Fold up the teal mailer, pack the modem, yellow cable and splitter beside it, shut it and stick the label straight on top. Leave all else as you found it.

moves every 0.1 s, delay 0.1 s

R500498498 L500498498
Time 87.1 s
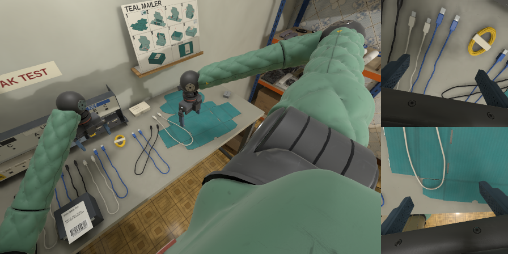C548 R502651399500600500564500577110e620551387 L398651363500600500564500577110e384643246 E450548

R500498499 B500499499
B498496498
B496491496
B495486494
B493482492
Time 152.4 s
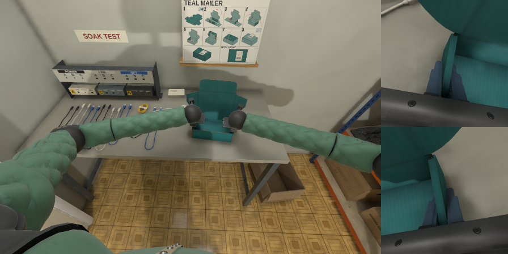C548 R560679415509581558599500486009e653607308 L508676422508580560599500486009e387623343 E510548

hold
L500500500
hold
hold
hold
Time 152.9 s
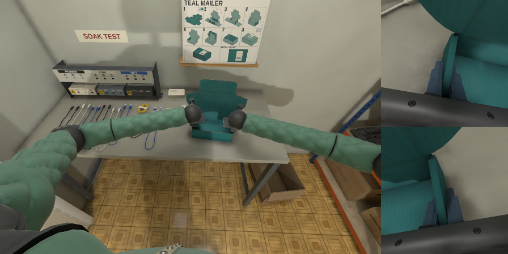C548 R560679415509581558599500485009e653607308 L508676423508580560599500486009e387623343 E510548

hold
L500507500501500499500
L500514500502500499500
L500520500502500501500
L500524499501500502510
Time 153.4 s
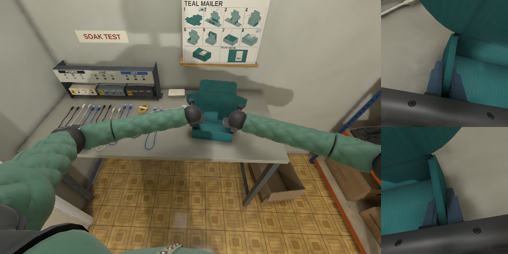C548 R560679416509581558599500485009e653607309 L508677423508578562599500486009e387624343 E510548

L500522499499500502504
hold
L499515501502500501500
hold
L500517502
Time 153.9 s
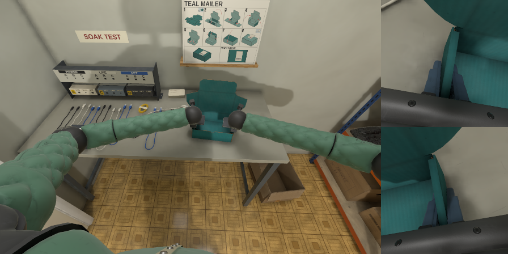C548 R560679416509581558599500486009e653607310 L508679423507581558599502485013e388625344 E510548

L500519502
hold
hold
hold
R500497501504500500515 L499503503506499500511e501503499
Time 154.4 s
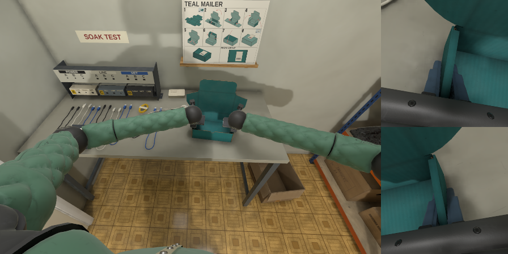C548 R560679416509581558599500485009e653608310 L509680423507582557599502485013e389625344 E510548

R499488500 L499487502
R499468494 L499466496
R499452486e511483497 L496449486e490485504
R501452483e511481498 L486445481e482480503
R504466484e509487497 L475454482e476481498
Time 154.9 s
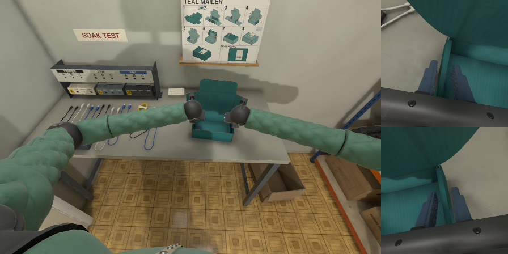C548 R559665411508579560599500486024e656603306 L507665418507579560599502486024e385620342 E510548

R511477487e510491493 L462472488498499500500e470483491
R517483490e512490490 L453484496495497500500e466483487
R523488492499502500500e514491488 L448495500491494499500e467484485
R524491491498504501540e512493488 L448501501488493499500e471485487
R526493491495509504540e510495490 L448503503486493499500e474485487
